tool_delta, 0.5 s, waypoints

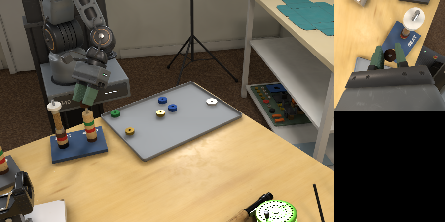R -271 562 940, -34 76 -55, -85 0 53, 29. Base. Camera 729, -2 55 84, 100 4 0

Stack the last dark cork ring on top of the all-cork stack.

R482500521500500500513 B500500500
